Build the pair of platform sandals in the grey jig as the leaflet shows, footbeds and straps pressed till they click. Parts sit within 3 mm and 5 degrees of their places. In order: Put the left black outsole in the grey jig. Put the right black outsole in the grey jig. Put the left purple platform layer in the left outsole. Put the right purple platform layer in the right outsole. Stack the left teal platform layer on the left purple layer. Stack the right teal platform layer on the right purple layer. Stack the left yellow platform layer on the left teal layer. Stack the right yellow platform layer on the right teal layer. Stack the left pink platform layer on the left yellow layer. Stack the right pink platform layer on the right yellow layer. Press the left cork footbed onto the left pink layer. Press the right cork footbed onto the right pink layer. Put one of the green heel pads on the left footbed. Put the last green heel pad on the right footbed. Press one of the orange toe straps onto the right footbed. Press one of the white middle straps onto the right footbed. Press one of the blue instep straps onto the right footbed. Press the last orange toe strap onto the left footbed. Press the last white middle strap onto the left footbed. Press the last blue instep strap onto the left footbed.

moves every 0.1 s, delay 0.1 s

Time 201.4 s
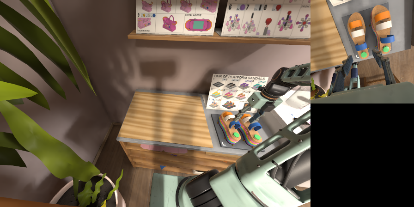C545 R632620344500600500599500488074e587513281

R497481475
R498487484
R499494492
hold
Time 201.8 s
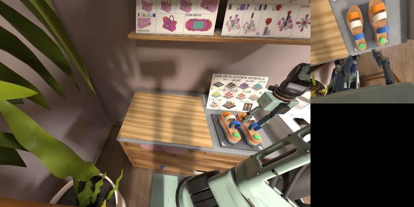C545 R631613334500600500599500489074e580507272

hold
hold
hold
hold
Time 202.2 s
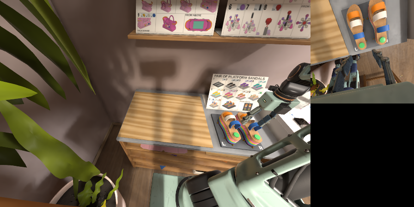C545 R631613334500600500599500489074e580507272

hold
hold
hold
hold
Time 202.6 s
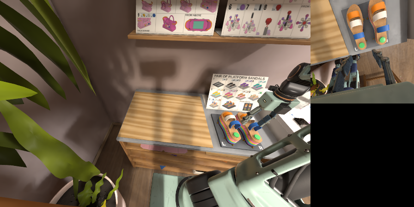C545 R631613334500600500599500489074e580507272

hold
hold
hold
hold
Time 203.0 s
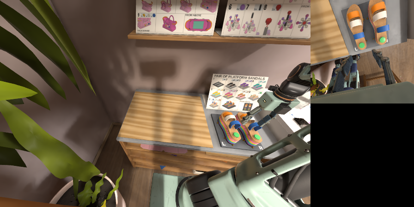C545 R631613334500600500599500489074e580507272

done
